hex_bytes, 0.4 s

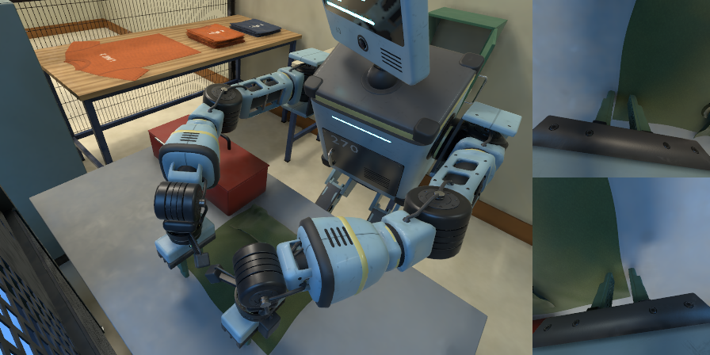R -128 597 369, 1 100 -1, -70 0 -72, 27. L 14 597 234, -1 100 1, 69 -1 72, 24. Base. Camera 610, 4 66 75, 100 -7 0

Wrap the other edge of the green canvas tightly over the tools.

8007FF7DD7FB804803FFF8008037EA800800800F9C800800800
